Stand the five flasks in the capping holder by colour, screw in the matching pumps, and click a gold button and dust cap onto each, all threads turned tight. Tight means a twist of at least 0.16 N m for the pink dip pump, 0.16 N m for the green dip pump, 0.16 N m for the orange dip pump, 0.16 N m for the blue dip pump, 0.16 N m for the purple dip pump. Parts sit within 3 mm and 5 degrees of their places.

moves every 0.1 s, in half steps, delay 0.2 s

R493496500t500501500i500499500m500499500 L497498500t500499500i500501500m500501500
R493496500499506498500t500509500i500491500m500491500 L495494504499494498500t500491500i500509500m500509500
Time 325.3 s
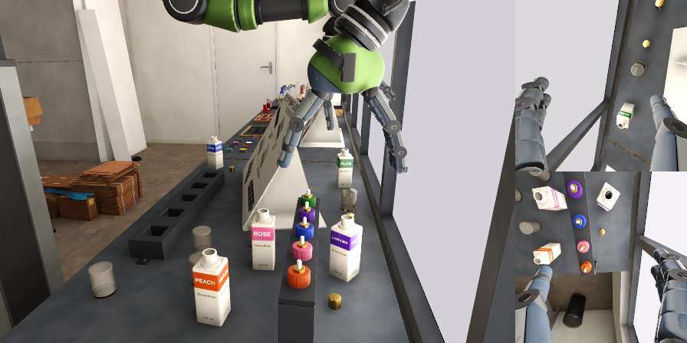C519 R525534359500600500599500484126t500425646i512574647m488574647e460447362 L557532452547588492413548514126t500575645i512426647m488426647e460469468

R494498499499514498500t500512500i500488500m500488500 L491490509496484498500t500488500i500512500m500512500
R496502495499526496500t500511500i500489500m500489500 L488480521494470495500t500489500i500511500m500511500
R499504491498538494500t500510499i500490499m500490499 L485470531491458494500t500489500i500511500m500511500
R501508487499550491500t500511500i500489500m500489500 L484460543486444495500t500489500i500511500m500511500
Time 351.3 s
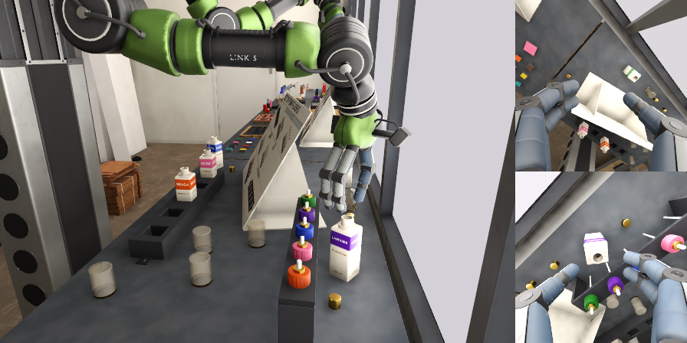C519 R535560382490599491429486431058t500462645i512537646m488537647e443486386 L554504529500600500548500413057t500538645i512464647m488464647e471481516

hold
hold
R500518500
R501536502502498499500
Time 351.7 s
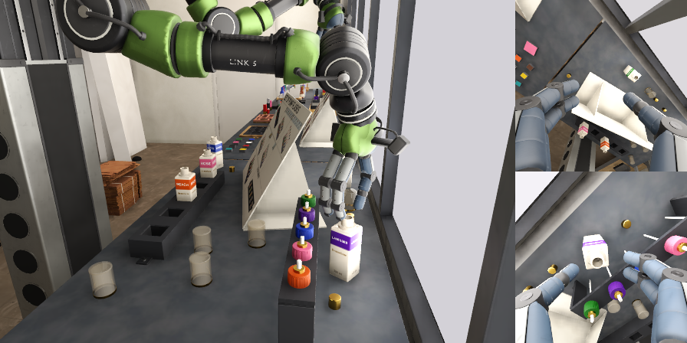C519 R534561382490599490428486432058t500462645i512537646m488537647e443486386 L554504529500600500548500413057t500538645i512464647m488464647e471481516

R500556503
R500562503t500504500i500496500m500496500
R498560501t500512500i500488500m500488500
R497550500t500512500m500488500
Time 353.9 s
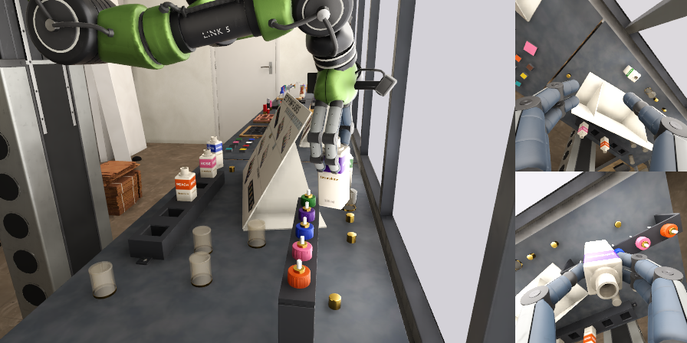C519 R521538381500600494449495414035t500474645i512526646m488526646e424492387 L554504529500600500548500413057t500538645i512464647m488464647e471481516

R331508553494474505500
R335522555494476505500
R336534557494478505500
R341544556494480505500
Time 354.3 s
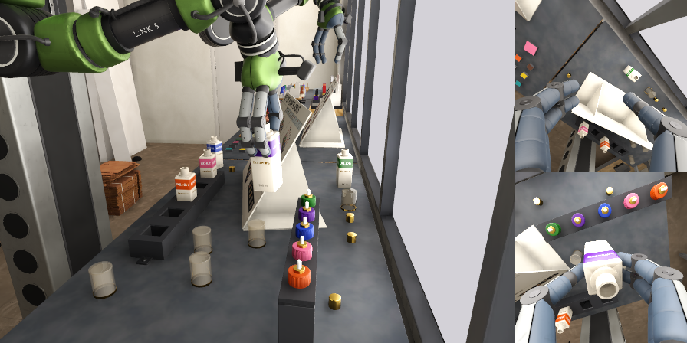C519 R490537391501599490464491407035t500474645i512526646m488526646e398494391 L554504529500600500548500413057t500538645i512464647m488464647e471481516

R343556556495484506500
R349566557496486505500
R359576555499488506500
R374584551501488504500
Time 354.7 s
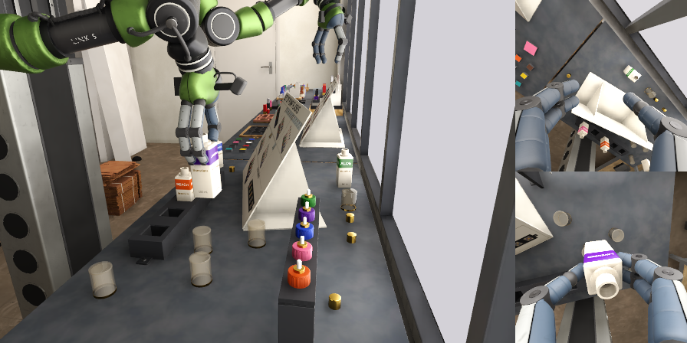C519 R467544399500599487474487404035t500474645i512526646m488526646e373488390 L554504529500600500548500413057t500538645i512464647m488464647e471481516

R399582541501490504500
R428574530
R456552517501496502500
R477530509
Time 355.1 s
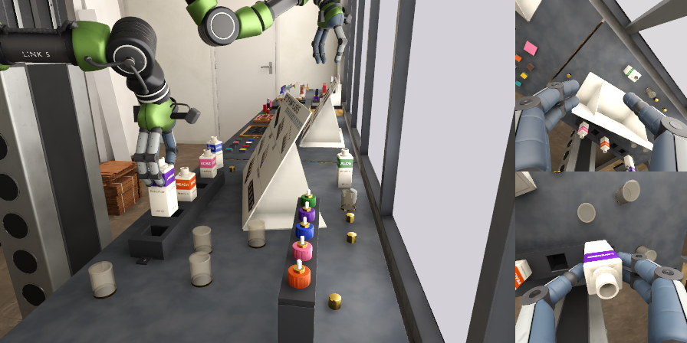C519 R447558408498599486480485403035t500474645i512526646m488526646e362483380 L554504529500600500548500413057t500538645i512464647m488464647e471481516

hold
hold
hold
hold
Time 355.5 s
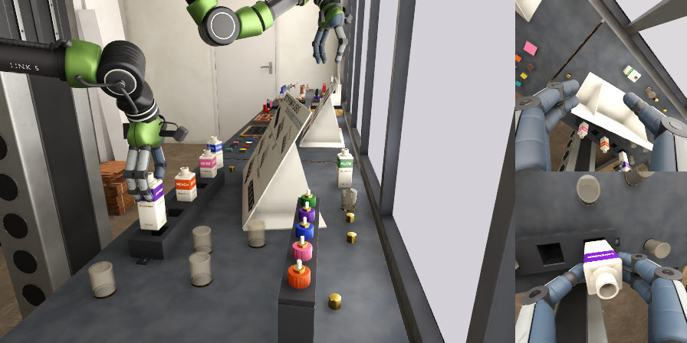C519 R443563409498599486482486403035t500474645i512526646m488526646e361482378 L554504529500600500548500413057t500538645i512464647m488464647e471481516

R500518500502500499500
R501538502
R501552502500502497500
R500554500
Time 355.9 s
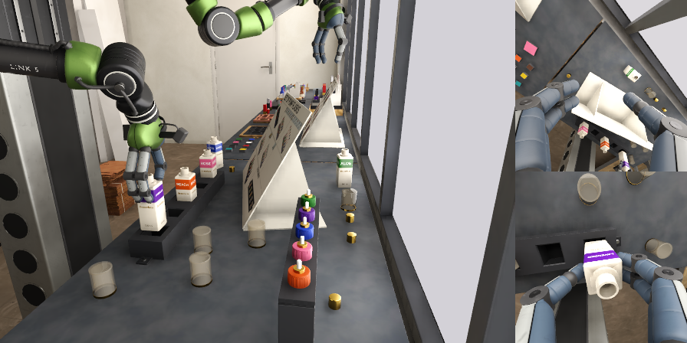C519 R444566410498599487481486403035t500474645i512526646m488526646e362483379 L554504529500600500548500413057t500538645i512464647m488464647e471481516

R497542500
R497528500
R498514501
hold
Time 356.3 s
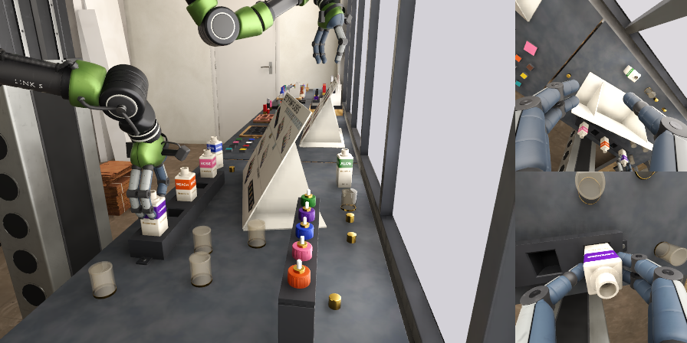C519 R444574410499599486480486403035t500474645i512526646m488526646e364484379 L554504529500600500548500413057t500538645i512464647m488464647e471481516

hold
hold
Rt500508498i500493498m500493498 L475502503500494497500
Rt500501500i500499500m500499500 L447506506499488496500
R499498498t500498500i500501500m500501500 L409516511499480491500
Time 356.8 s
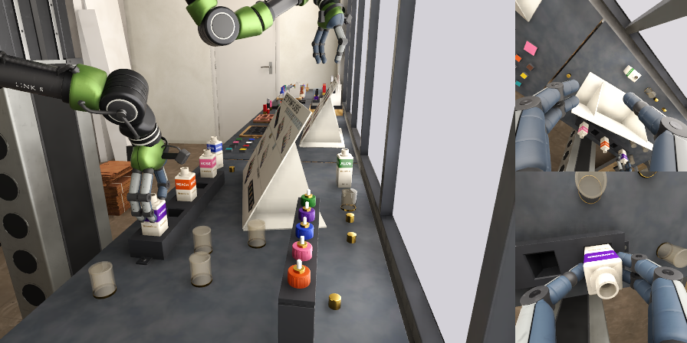C519 R444574410499599486481486403035t500474645i512526646m488527646e364484379 L554504529500600500549500413057t500538645i512464647m488464647e470481516

R499494498t500497500i500502500m500502500 L382526511499474491500
R500472493496498501500t500496500i500503500m500503500 L361536512499470491500
R503446483491498501500t500494500i500506500m500506500 L352546511498468494500
R510420453481496504500i500505500m500505500 L349554510498470497500
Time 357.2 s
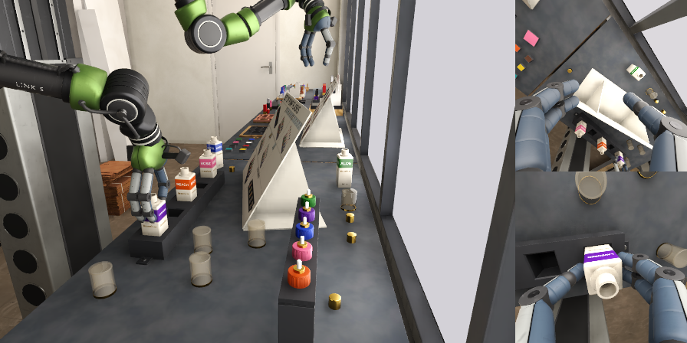C519 R444574410499599486481486403040t500472645i512529646m488529646e364484379 L540507531505600499558497419057t500538645i512464647m488464647e453489511

R521408420469498505500t500496500 L351562509498472501500
R529408393463500507500 L354570509500474503500
R532420383461504508500t500501500 L358576511501476504500
R528436396469504508500 L361582516500480507500
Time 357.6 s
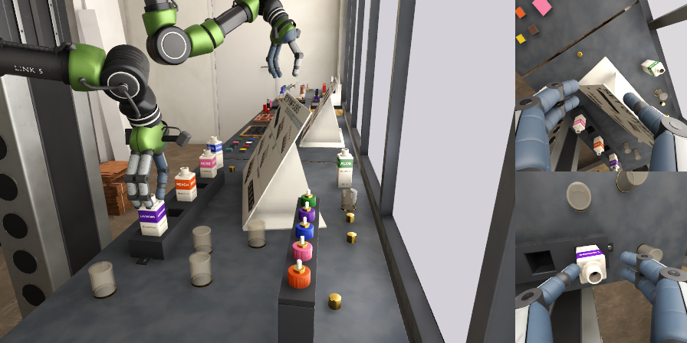C519 R446561401497597475483475405052t500464645i512533646m488534646e362483383 L515517533507600499571494430057t500538645i512464647m488464647e429494500

R521454420475502506500 L365584521500484507500
R512472452 L368588526501486509500
L371592529501488509500
R501496492 L376596533500490507500
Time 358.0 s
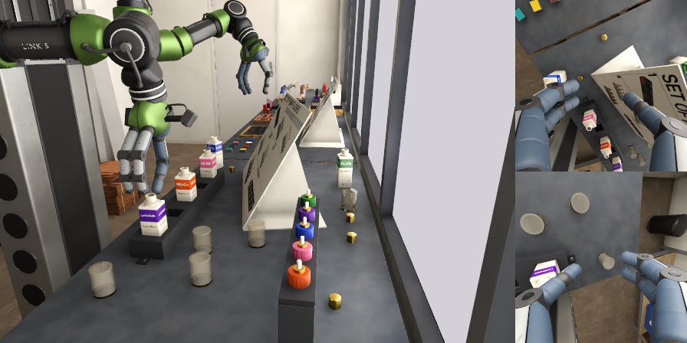C519 R451550384493591459482458411052t500465645i512534646m488534646e365485390 L489532537504600500580497440057t500538645i512464647m488464647e415492486

L380598535502492506500
L391598534501494504500
L407596532502494503500
L433584524
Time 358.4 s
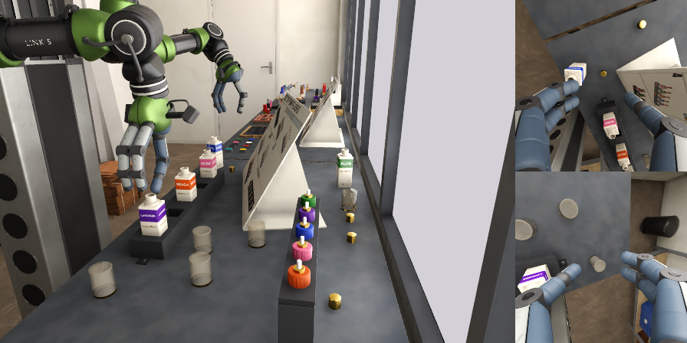C519 R451550383493590458483457411052t500465645i512534646m488534646e366485390 L471546542501600500583499444057t500538645i512464647m488464647e415490476

L459568515501498502500
L481542508
hold
L497506502
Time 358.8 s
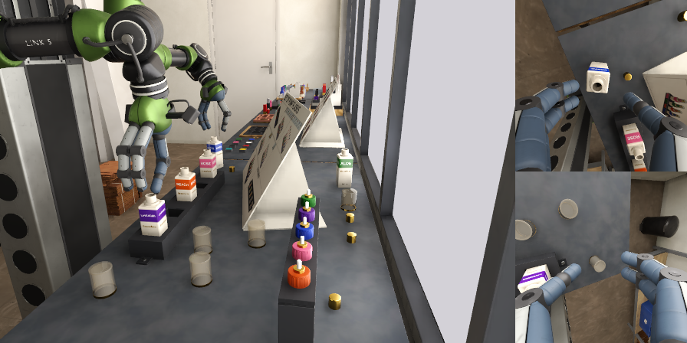C519 R451550383493590458483457411052t500465645i512534646m488534646e366485390 L460561546500600500584500446057t500538645i512464647m488464647e419491474

hold
hold
hold
hold
hold
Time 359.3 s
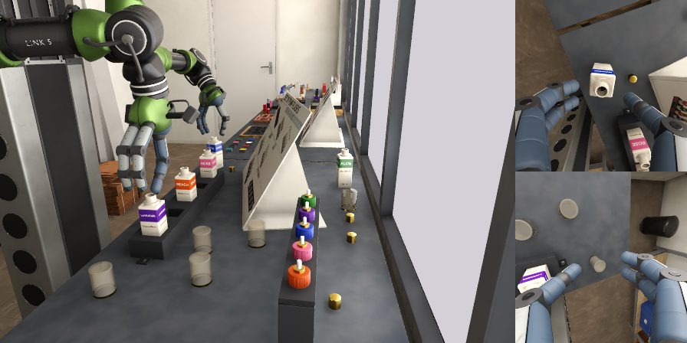C519 R451550383493590458483457411052t500465645i512534646m488534646e366485390 L460562546500600500584500446057t500538645i512464647m488464647e419491475

R501500502 L502500499
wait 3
L499518498
L499536498
R500500500 L499556498
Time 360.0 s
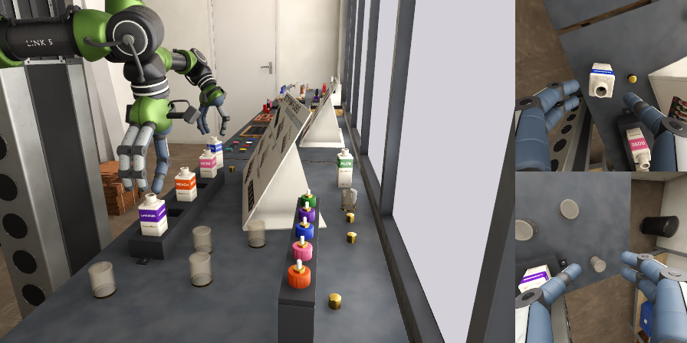C519 R451550383493590458483457411052t500465645i512534646m488534646e366486390 L460562546500600500584500446057t500538645i512464647m488464647e419491475

L500562500t500496500i500504500m500504500
L500560500t500488500i500512500m500512500
L500550500t500488500i500512500m500512500
L499532498t500499500i500501500m500501500
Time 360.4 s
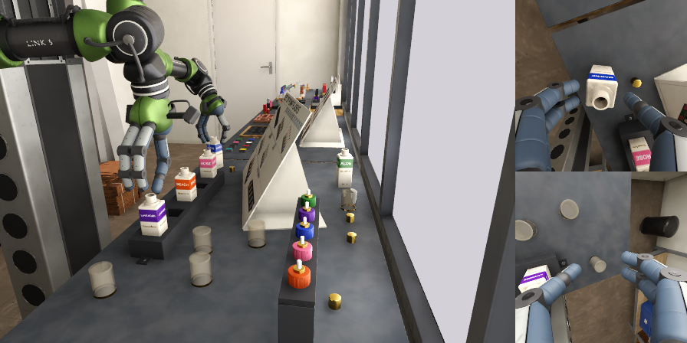C519 R451550383493590458483457411052t500465645i512534646m488534646e366486390 L460572546500600500584500446049t500534645i512467647m488467647e419491477

Lt500493499i500505499m500505499
Lt500487496i500510497m500510497
Lt500482494i500515496m500515496
Lt500484495
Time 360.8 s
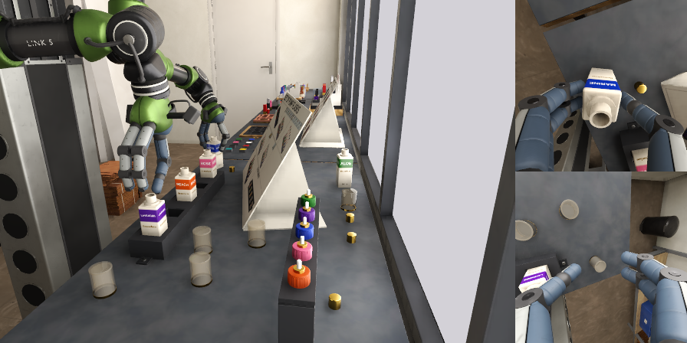C519 R451550383493590458483457411052t500465645i512534646m488534646e366486390 L460576546500600500584500446036t500526645i512473646m488473646e420491478

Li500514496m500514496
L503486498498504501500
L513464493498510504500
L531442475496520508500
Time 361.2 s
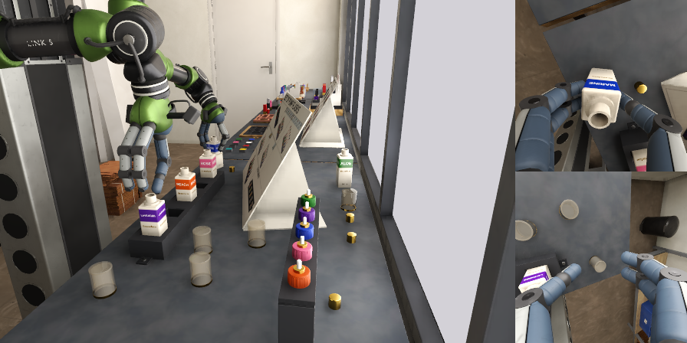C519 R451550383493590458483457411052t500465645i512534646m488534646e366486390 L460575545500600500583500445034t500525644i512474646m488474646e420491478

L556424447493530510500
L574418417489538513500
L582420391489542513500
L576426373488544511500
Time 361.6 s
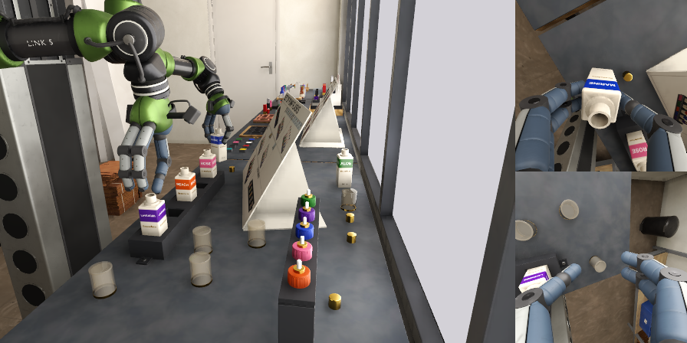C519 R451550383493590458483457411052t500465645i512534646m488534646e366486390 L469563536493600497573503431034t500525644i512474646m488474646e415491479

L566434359487546509500
L553440348487546507500
L538446341486546505500
L523450338487546502500
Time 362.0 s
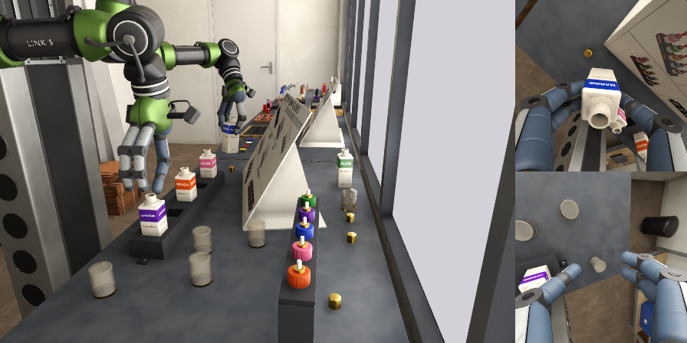C519 R451550383493590458483457411052t500465645i512534646m488534646e366486390 L479553516486599494555503416034t500525644i512474646m488474646e407491485

L508456334486544498500
L493464333488542497500
L475470333488542494500
L459476334490540493500
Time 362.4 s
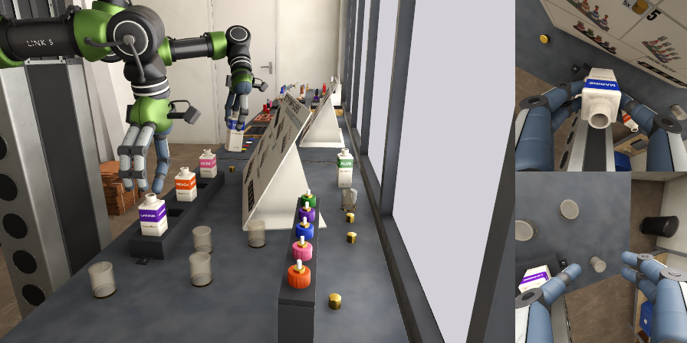C519 R451550383493590458483457411052t500465645i512534646m488534646e366486390 L481545485484598493529498404034t500525644i512474646m488474646e400490494

L445482338493538490500
L429492344495536489500
L417502350496532488500
L404516360498530487500
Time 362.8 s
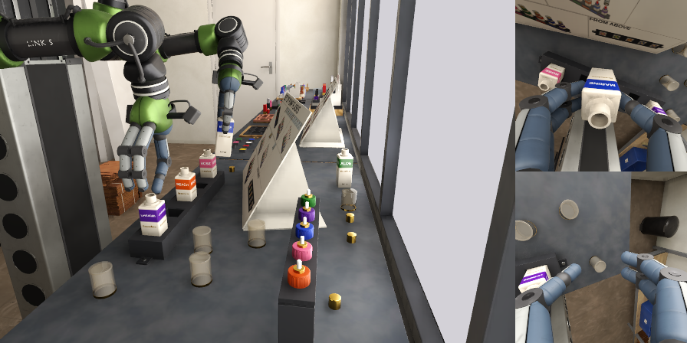C519 R451550383493590458483457411052t500465645i512534646m488534646e366486390 L472543458488599494506495400034t500525644i512474646m488474646e397489508

L394530370499528486500
L392552388502526486500
L400574409504524485500
L422584436503520488500
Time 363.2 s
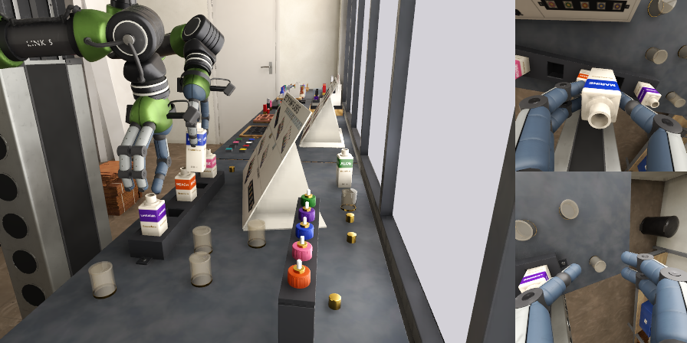C519 R451550383493590458483457411052t500465645i512534646m488534646e366486390 L458547439494600497491497400034t500525644i512474646m488474646e405488523

L450580462503514490500
L474560482501508494500
L490534493
L496514498
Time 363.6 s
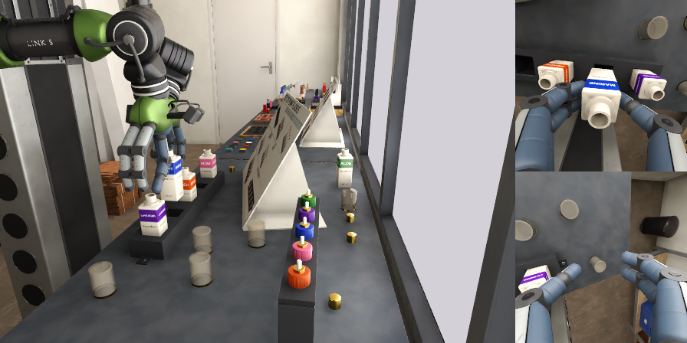C519 R451550383493590458483457411052t500465645i512534646m488534646e366486390 L448560431500600500482500402034t500525644i512474646m488474646e414489525

L498504501500500500500
hold
hold
L502520499
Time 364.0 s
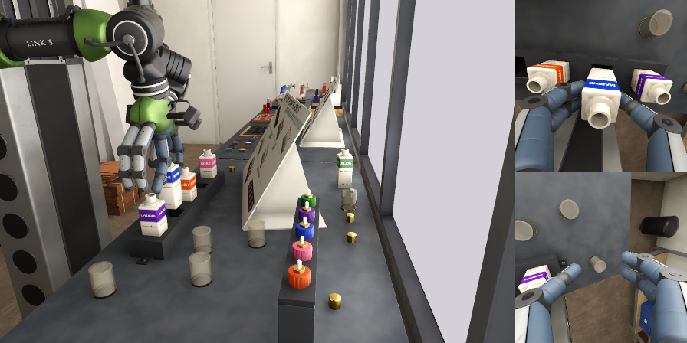C519 R451550383493590458483457411052t500465645i512534646m488534646e366486390 L447562431501600500482500402034t500525644i512474646m488474646e414490525

L502542499503500500500
L502558499
L500560500
L500548500
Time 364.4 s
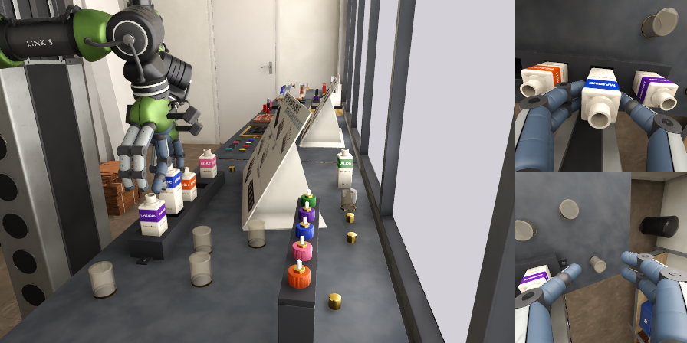C519 R451550383493590458483457411052t500465645i512534646m488534646e366486390 L447569431500600501482502402034t500525644i512474646m488474646e415490523

L500534500
hold
L500506500
hold
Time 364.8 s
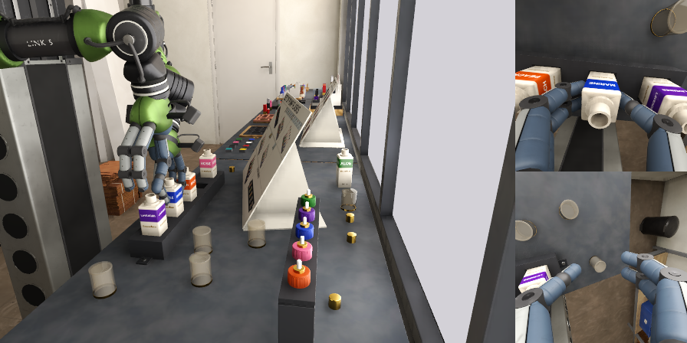C519 R451550383493590458483457411052t500465645i512534646m488534646e366486390 L448575431500600502482502402034t500525644i512474646m488474646e416491521

hold
Lt500493498i500507498m500507498
Lt500499500i500500501m500500501
Lt500501500i500498500m500498500
Lt500502500i500497500m500497500
Lt500504500i500497500m500497500
Lt500506500i500495500m500495500
Lt500506501
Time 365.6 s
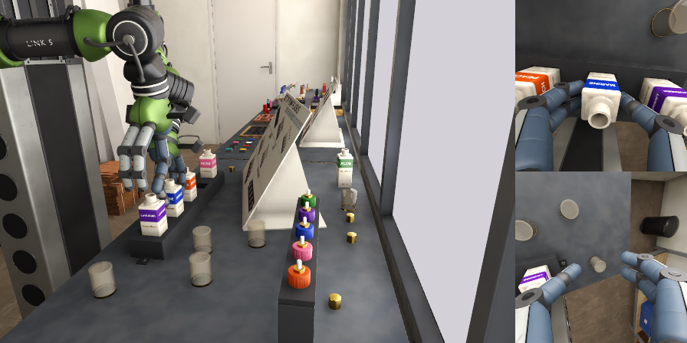C519 R451550383493590458483457411052t500465645i512534646m488534646e366486390 L448575431500600502482502402040t500528645i512471646m488471646e416491521

hold
Li500498500
Lt500501500m500499500
Lt500501500
hold
L500484500499500498500
